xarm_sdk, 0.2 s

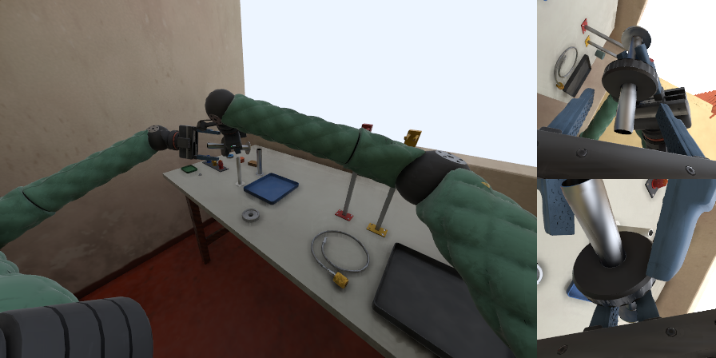R 627 488 1077, 58 33 -75, 51 57 64, 19. L 558 526 1096, 41 -91 -10, 25 1 97, 78. Camera 137 57 1290, 76 45 -47, 52 -86 0
right.set_servo_cartesian([626.5, 487.8, 1077.4, 139.2, 9.4, 130.0])
right.set_gripper_position(145)
left.set_servo_cartesian([558.3, 525.6, 1096.4, 95.8, 13.3, 25.6])
left.set_gripper_position(606)

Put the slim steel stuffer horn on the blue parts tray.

right.set_servo_cartesian([626.3, 487.9, 1077.7, 139.2, 9.4, 130.0])
right.set_gripper_position(0)
left.set_servo_cartesian([558.6, 525.6, 1096.4, 95.9, 12.9, 25.7])
left.set_gripper_position(319)
